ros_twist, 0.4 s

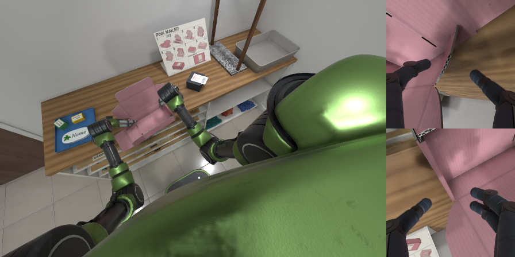R 609 -129 918, 51 28 -82, 5 93 35, 59, tips 0 -38 146, 12 38 147, -12 37 146. L 649 156 861, 34 -52 -78, 70 70 -16, 76, tips 0 39 145, 12 -38 146, -12 -71 146. Base. Camera 90 -29 1593, 37 -21 -90, -48 -87 0

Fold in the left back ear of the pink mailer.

right_twist: {linear: {x: -0.044, y: 0.081, z: 0.006}, angular: {x: 1.35, y: 0.09, z: -1.11}}
right_gripper: {position: 0.059}
right_thumb: {thumb_x: 0.000, thumb_y: 0.000, thumb_z: 0.000}
right_index: {index_x: 0.000, index_y: 0.000, index_z: 0.000}
right_middle: {middle_x: 0.000, middle_y: 0.000, middle_z: 0.000}
left_twist: {linear: {x: -0.002, y: 0.001, z: 0.001}, angular: {x: 0.00, y: 0.00, z: 0.00}}
left_gripper: {position: 0.071}
left_thumb: {thumb_x: 0.000, thumb_y: 0.000, thumb_z: 0.000}
left_index: {index_x: 0.000, index_y: 0.000, index_z: 0.000}
left_middle: {middle_x: 0.000, middle_y: 0.021, middle_z: 0.001}
cmd_vel: {linear: {x: 0.000, y: 0.000}, angular: {z: 0.000}}
